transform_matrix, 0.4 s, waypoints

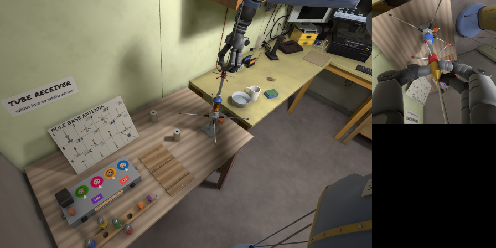R 737 -459 1290, 4 30 -95, -82 56 15, 9, tips 0 -18 159, 15 17 160, -15 10 160. Base. Camera 421 382 1837, 35 -57 -74, -82 -57 6
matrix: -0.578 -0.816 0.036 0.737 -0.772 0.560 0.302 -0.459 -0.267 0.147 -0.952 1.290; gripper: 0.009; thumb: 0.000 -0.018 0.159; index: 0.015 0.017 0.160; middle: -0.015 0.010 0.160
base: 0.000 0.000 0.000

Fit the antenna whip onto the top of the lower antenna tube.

matrix: -0.578 -0.816 0.036 0.737 -0.772 0.560 0.302 -0.458 -0.266 0.147 -0.953 1.284; gripper: 0.000; thumb: 0.000 -0.015 0.158; index: 0.015 0.012 0.157
